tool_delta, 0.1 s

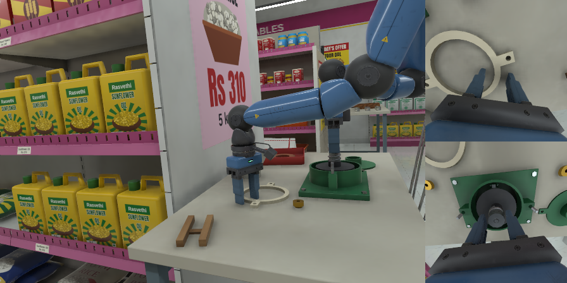R 352 181 891, 0 100 0, 34 0 94, 43. L 72 286 815, 0 100 0, -81 0 -59, 46. Base. Camera 1140, -1 14 99, 100 9 0

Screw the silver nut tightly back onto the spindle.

R500500500500500498500 B500500500
